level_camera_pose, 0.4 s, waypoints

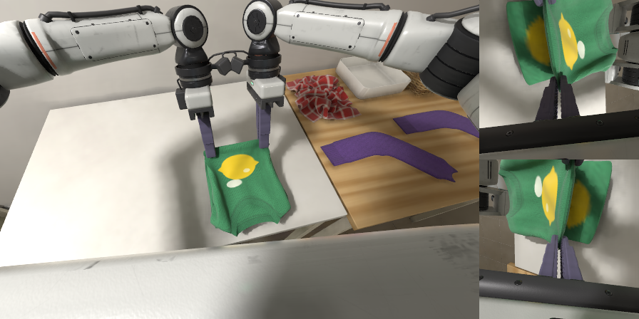R 61 402 307, 7 94 -34, -19 35 92, 6. L -74 403 279, 7 94 -34, 19 -35 -92, 6. Base. Head -5 58. Camera 520, 0 85 53, 100 0 0
R515601327507594466481535592006 L482601320507594466519465408006 B500500500 E500500

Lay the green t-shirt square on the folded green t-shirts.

R514607331507592461481540590000 L481607324508591460519460410007 E500499
